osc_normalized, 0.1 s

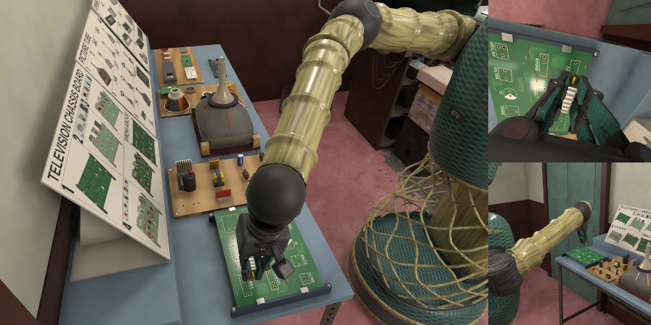R 832 319 85, 10 -13 -99, 99 0 11, 12. Camera 913 668 658, -13 -75 -65, -99 16 2

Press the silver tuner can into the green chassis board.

[0.017, 0.020, -0.024, -0.018, 0.057, 0.047, 1.00]
